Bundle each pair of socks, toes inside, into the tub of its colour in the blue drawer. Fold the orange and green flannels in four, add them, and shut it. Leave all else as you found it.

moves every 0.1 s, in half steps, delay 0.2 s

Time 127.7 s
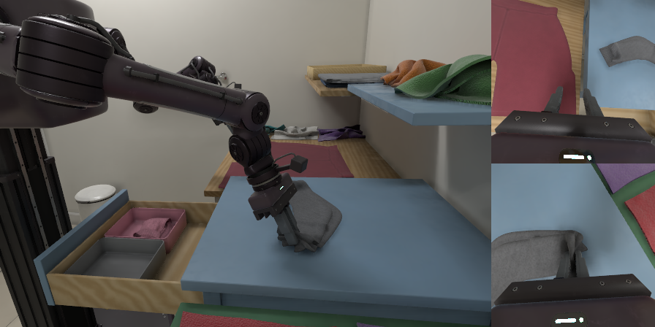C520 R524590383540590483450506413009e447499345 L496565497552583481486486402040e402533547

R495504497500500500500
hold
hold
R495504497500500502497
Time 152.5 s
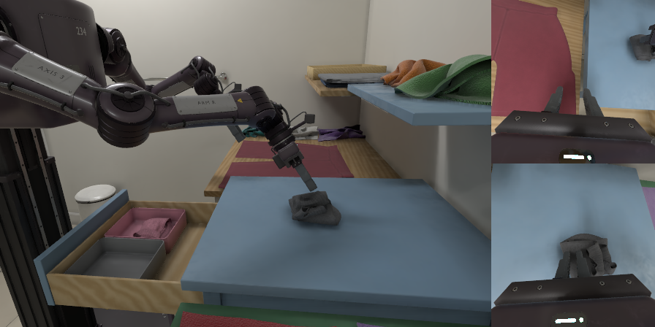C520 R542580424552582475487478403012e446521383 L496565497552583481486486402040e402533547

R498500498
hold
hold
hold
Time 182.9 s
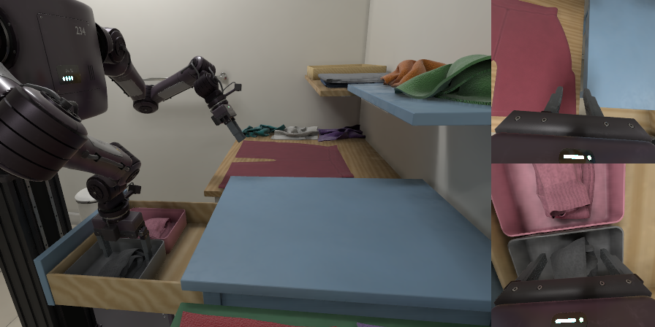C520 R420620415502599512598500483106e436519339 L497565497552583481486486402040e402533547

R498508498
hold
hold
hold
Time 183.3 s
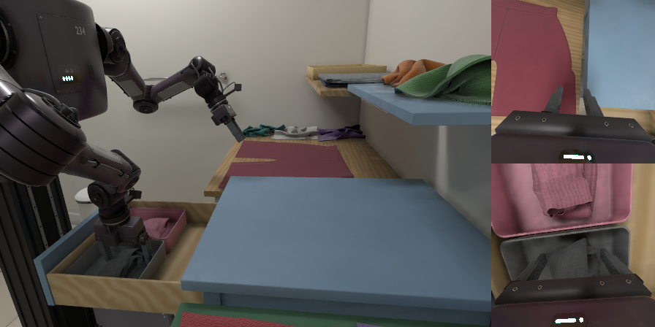C520 R420623415502599512598500483106e435521339 L496565497552583481486486402040e402533547

R498500500500500500497
hold
R494498499
R492498499
R492500499500500500497
R492500499
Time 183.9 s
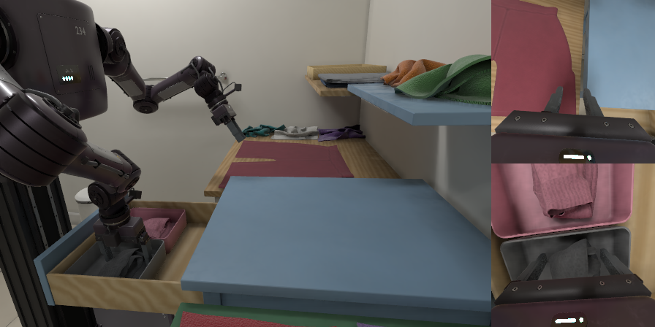C520 R420623415502599512598500483103e435521340 L496565497552583481486486402040e402533547

R494500499500500500497
R496500499
R498500500500500498497
R498498500
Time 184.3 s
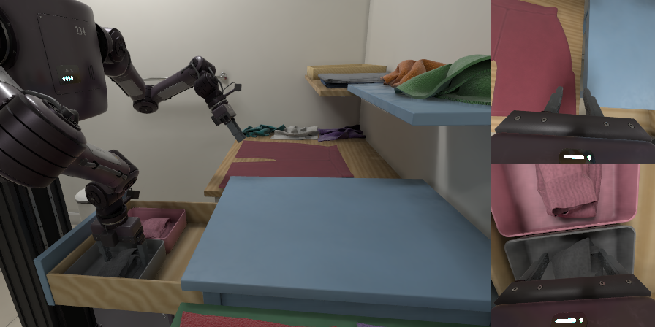C520 R418623415502599512598500483097e435521340 L496565497552583481486486402040e402533547

R498498498500500500497
hold
R500500498502500500497
hold
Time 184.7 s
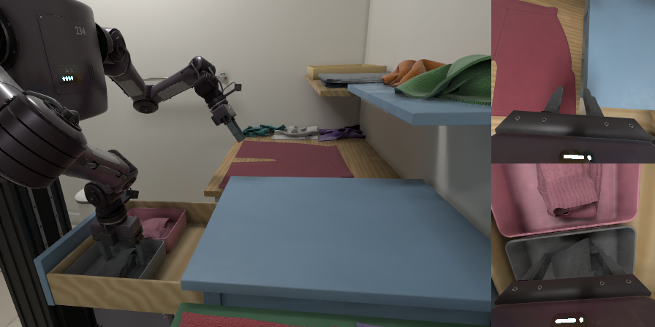C520 R418623415502599512598500483091e435522340 L496565497552583481486486402040e402533547

R498500498500500500497
hold
R498498500500500500497
hold
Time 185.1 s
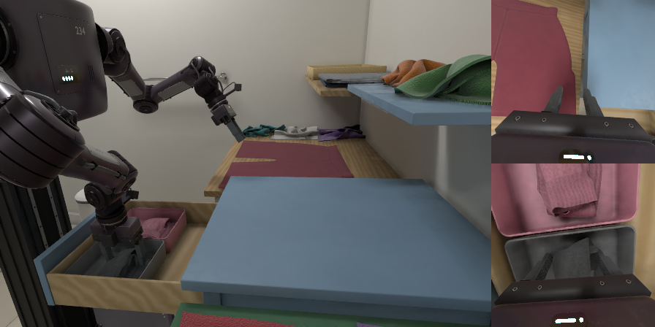C520 R418623415502599512598500483085e434521339 L496565497552583481486486402040e402533547

R498500500500500500497
hold
R498500498500500500497
hold
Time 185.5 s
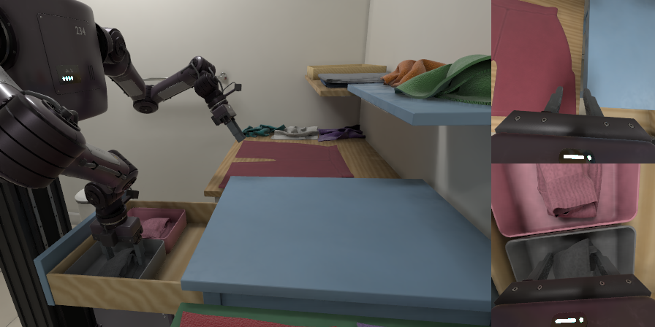C520 R418623415502599512598500483079e434522340 L496565497552583481486486402040e402533547

R500498498500500500497
hold
R498500498500500498497
R498500498
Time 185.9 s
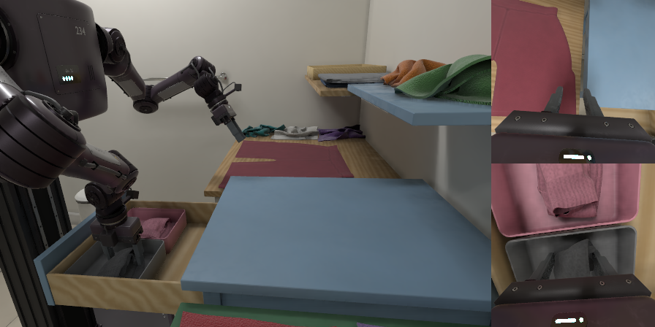C520 R418623415502599512598500483073e434522340 L496565497552583481486486402040e402533547

R498500500500500500497
hold
R498500498500500500497
hold
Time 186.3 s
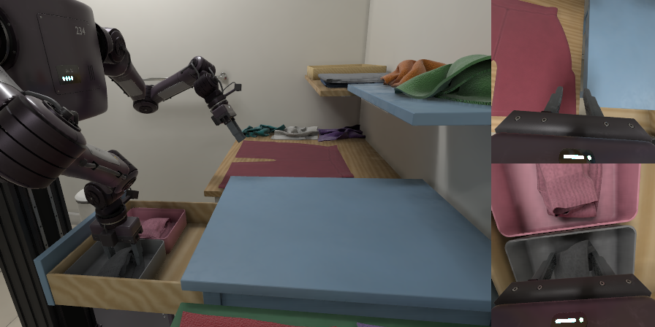C520 R418623415502599512598500483067e434522340 L496565497552583481486486402040e402533547

R498498498502500500497
hold
R500500498500500500497
hold
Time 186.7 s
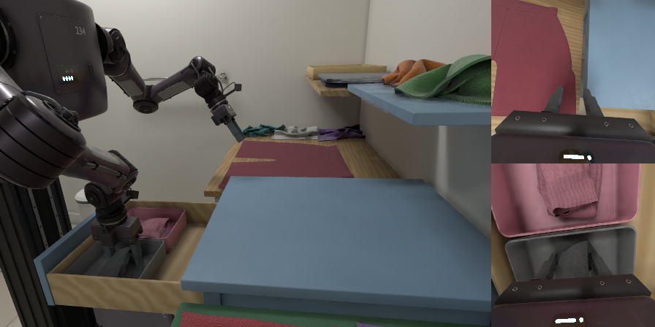C520 R418623415502599512598500483061e434522339 L496565497552583481486486402040e402533547

R498500500500500500497
hold
R498498498500500500497
R500498498
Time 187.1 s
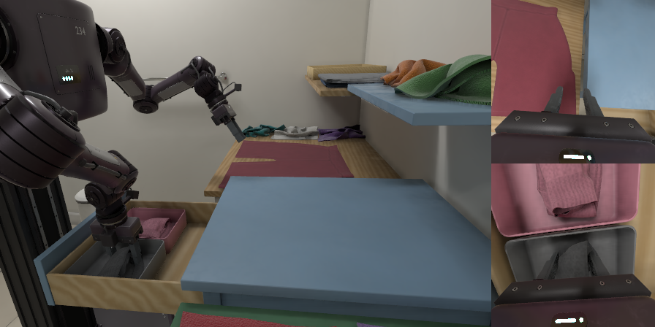C520 R418623415502599512598500483055e434522339 L496565497552583481486486402040e402533547

R500500498500500500497
hold
hold
hold
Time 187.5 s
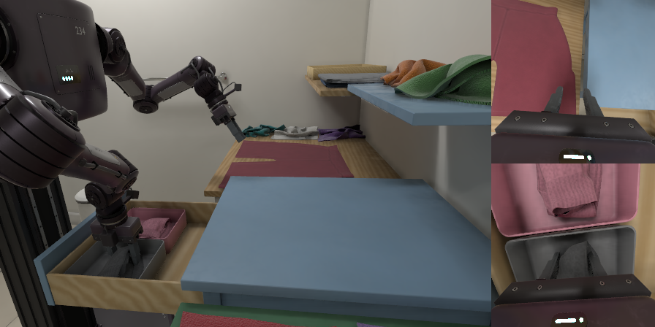C520 R418623415502599512598500483050e434522339 L496565497552583481486486402040e402533547

R498498500500500498505
hold
hold
hold
hold
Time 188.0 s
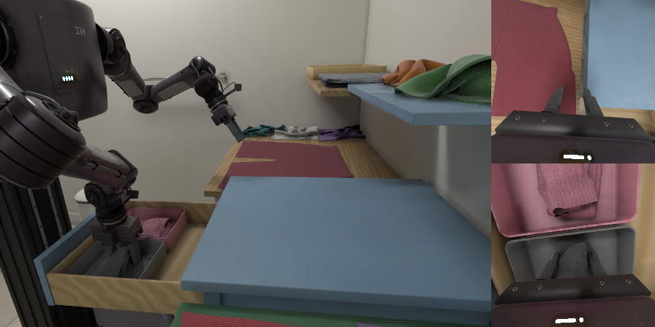C520 R418623415502599512598500483050e434522340 L496565497552583481486486402040e402533547

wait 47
R498500498500500500534
hold
hold
hold
hold
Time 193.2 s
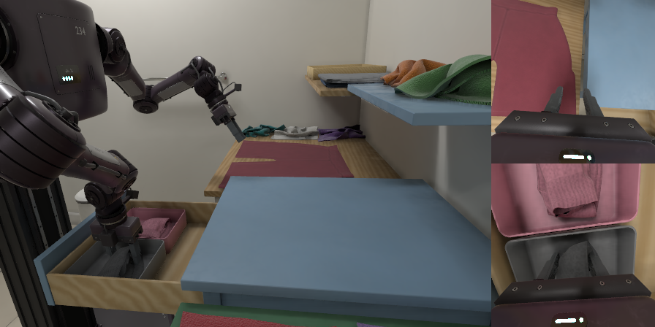C520 R418623415502599512598500483055e434522340 L496565497552583481486486402040e402533547

hold
hold
hold
hold
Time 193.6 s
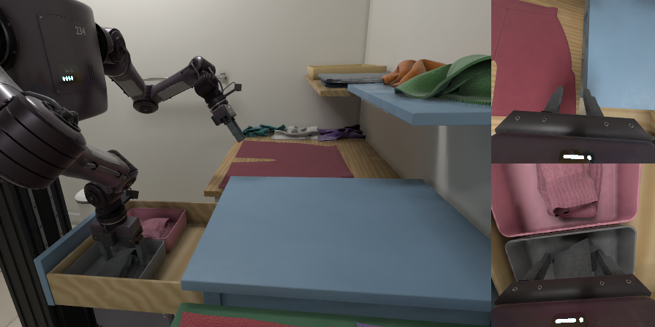C520 R418623415502599512598500483089e434522340 L496565497552583481486486402040e402533547

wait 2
R500494498
R500488498
R498480500
R498470498
R500462498e509482495
R500458498e512478496
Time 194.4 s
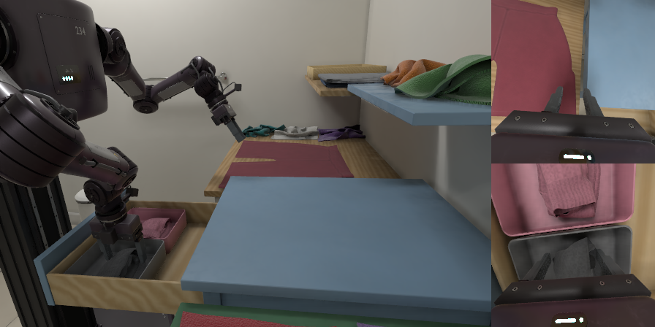C520 R418621415502599512598500483089e435521339 L496565497552583481486486402040e402533547

R500456498e512478496
R499454494
R502450486
R507446477
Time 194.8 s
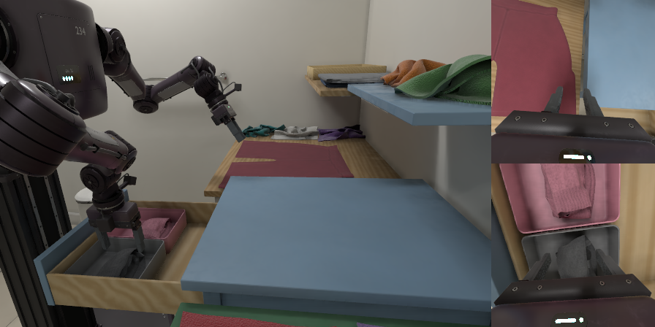C520 R418612415502599512598500483089e436517338 L497565497552583481486486402040e402533547

R512444470
R511446464
R508458471
R505474481
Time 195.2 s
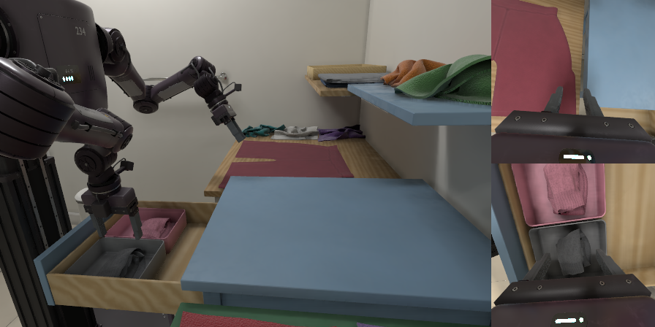C520 R420600411502599512598500483089e436509333 L496565497552583481486486402040e402533547

R503488490
hold
hold
E500499
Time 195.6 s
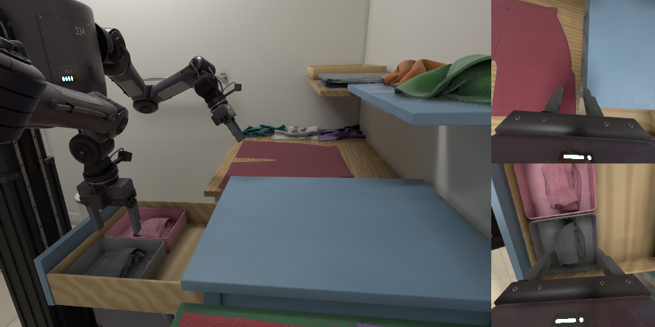C520 R422594406502599512598500483089e434504328 L496565497552583481486486402040e402533547

E500485
E500465
E500452
E500460
hold
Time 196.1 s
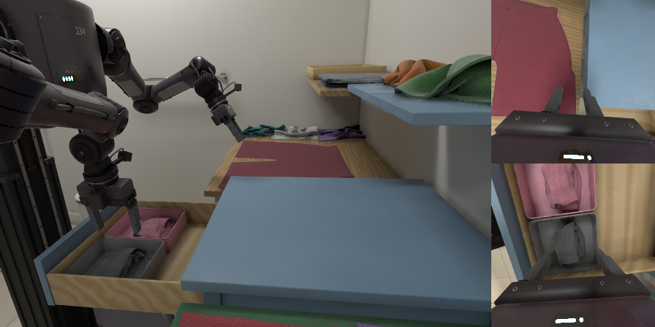C520 R422594406502599512598500483089e434504328 L496565497552583481486486402040e402533547

hold
hold
hold
hold
